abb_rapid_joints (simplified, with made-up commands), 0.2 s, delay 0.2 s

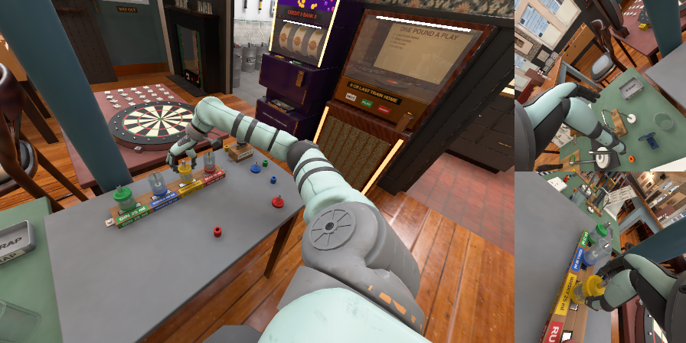R joints 49 64 -27 84 119 -86 -14, 552 -318 90, -1 -1 -100, 53 85 -2, 33, tips 11 15 104, 18 61 105, 3 61 105. L joints 97 75 -61 113 109 -101 93, 516 205 284, 0 0 -100, -100 0 0, 81, tips 13 10 103, 18 -89 104, 3 -90 105. Torso joints 233. Base. Head -52 37. Camera 119 -70 515, 40 -63 -67, -78 -61 11
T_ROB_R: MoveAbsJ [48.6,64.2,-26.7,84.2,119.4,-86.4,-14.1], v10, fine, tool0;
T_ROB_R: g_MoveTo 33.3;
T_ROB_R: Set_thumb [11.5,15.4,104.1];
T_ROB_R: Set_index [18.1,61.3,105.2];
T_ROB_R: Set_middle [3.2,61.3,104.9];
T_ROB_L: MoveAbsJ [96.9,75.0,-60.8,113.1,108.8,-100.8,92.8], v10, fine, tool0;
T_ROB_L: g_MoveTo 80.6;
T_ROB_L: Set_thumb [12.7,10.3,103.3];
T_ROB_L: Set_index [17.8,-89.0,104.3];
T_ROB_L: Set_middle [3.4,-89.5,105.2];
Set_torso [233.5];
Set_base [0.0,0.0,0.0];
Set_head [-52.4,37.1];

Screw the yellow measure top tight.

T_ROB_R: MoveAbsJ [46.1,70.6,-32.5,103.0,84.5,-75.5,47.2], v400, fine, tool0;
T_ROB_R: g_MoveTo 18.1;
T_ROB_R: Set_thumb [14.5,36.4,99.1];
T_ROB_R: Set_index [17.1,47.3,101.2];
T_ROB_R: Set_middle [3.2,54.3,102.9];
T_ROB_L: MoveAbsJ [96.8,74.9,-60.8,112.9,108.6,-100.8,92.7], v10, fine, tool0;
